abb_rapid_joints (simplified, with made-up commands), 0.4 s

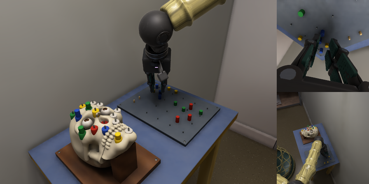R joints 129 30 50 117 -88 -72 121, 700 -134 65, 29 -27 -92, 68 73 0, 23. Torso joints 460. Camera 240 244 414, 71 -46 -54, -57 -82 -5
MoveAbsJ [129.2,30.0,49.8,116.9,-87.7,-71.6,120.6], v10, fine, tool0;
g_MoveTo 23.0;
Set_torso [460.5];

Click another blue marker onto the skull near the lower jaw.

MoveAbsJ [129.0,30.3,48.3,117.7,-90.9,-71.3,120.7], v50, fine, tool0;
